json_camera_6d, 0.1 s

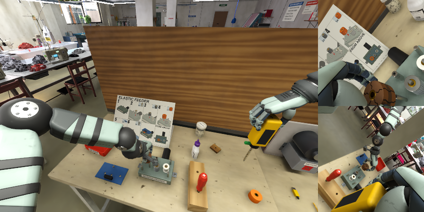R 319 63 381, 0 82 57, -99 -7 11, 35, tips 13 10 104, 18 58 106, 3 59 105, -10 59 102. L -56 241 610, 0 83 56, -26 54 -80, 37, tips 13 -14 104, 20 -63 105, 5 -65 105, -8 -35 48. Base. Camera 672, 0 -83 -56
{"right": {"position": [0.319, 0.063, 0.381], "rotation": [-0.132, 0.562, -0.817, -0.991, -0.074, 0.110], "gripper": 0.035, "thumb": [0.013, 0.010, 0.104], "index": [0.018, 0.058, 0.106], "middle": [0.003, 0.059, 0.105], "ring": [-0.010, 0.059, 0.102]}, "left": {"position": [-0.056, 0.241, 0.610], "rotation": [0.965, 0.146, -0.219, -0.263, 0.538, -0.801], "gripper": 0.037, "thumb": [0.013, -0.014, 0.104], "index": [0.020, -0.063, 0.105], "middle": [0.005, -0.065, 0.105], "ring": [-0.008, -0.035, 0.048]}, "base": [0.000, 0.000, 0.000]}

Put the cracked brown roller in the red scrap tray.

{"right": {"position": [0.319, 0.062, 0.381], "rotation": [-0.132, 0.562, -0.817, -0.991, -0.073, 0.110], "gripper": 0.021, "thumb": [0.015, 0.055, 0.087], "index": [0.017, 0.034, 0.097], "middle": [0.004, 0.043, 0.099], "ring": [-0.010, 0.054, 0.101]}, "left": {"position": [-0.093, 0.226, 0.625], "rotation": [0.965, 0.146, -0.219, -0.263, 0.537, -0.801], "gripper": 0.022, "thumb": [0.014, -0.025, 0.103], "index": [0.019, -0.056, 0.104], "middle": [0.006, -0.060, 0.104], "ring": [-0.008, -0.036, 0.047]}, "base": [0.000, 0.000, 0.000]}
